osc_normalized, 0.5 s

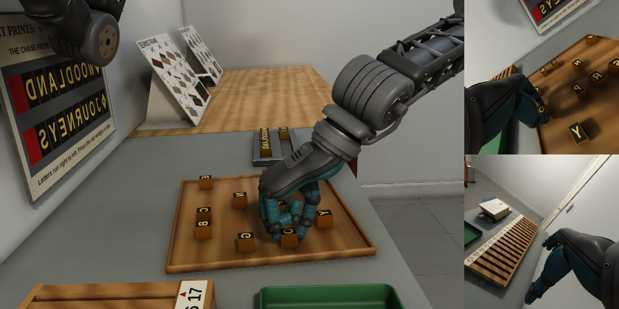R 531 -331 1217, 0 0 -100, 100 0 0, 96, tips 15 -12 123, 21 106 124, 4 106 125, -13 107 122. L 409 -13 909, -1 0 -100, -11 99 0, 8, tips 15 -31 124, 16 -64 125, 7 -44 72, -10 -41 64. Camera 894 -45 1213, -93 -8 -35, -5 100 -8

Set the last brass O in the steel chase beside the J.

[0.000, 0.000, 0.000, 0.000, 0.000, 0.000, -1.00, 0.000, 0.000, 0.000, 0.000, 0.000, 0.000, 0.000, 0.000, 0.000, 0.000, 0.000, 0.000, -0.310, 0.013, 0.188, 0.000, -0.002, -0.007, 1.00, 0.000, -0.008, -0.004, 0.000, 0.008, -0.005, 0.001, -0.001, -0.026, 0.000, 0.000, -0.024]
